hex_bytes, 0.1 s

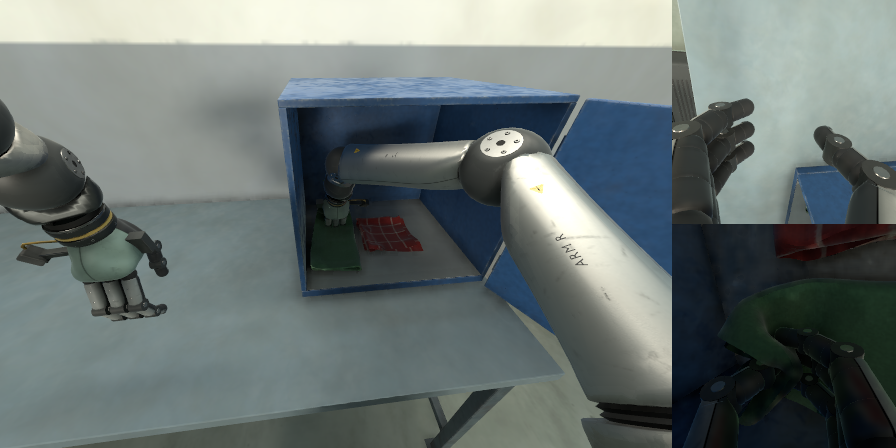R -8 436 661, -7 80 59, 9 59 -80, 3, tips 0 -5 142, 23 1 143, 0 15 148, -23 3 144. L -316 325 267, -2 98 18, -14 -18 97, 56, tips 0 38 145, 23 -36 147, 0 -36 147, -23 -36 147. Base. Head -8 35. Camera 511, 0 58 82, 100 0 0

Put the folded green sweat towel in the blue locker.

8027C383B7C97FB803FFF8008008008008008008008008008008008008008008008008008008E6800800800800800800800800800800800800800800800800800
